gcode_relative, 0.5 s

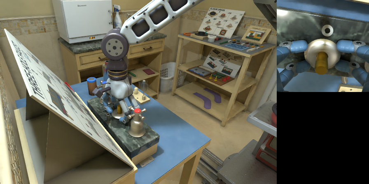R 812 -381 75, 0 3 -100, 18 -98 -3, 42, tips 19 -30 133, 18 28 131, -18 28 131, -18 -29 131. Base. Camera 1054 41 467, -52 -68 -52, -81 59 3

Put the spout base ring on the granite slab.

G91 G1 X0.0 Y0.0 Z0.0 A0.0 B0.0 C0.0 S45.6
M100 (thumb) 0.1 -5.1 2.9
M100 (index) 0.0 9.4 3.0
M100 (middle) 0.0 9.4 3.0
M100 (ring) 0.0 -11.2 3.7
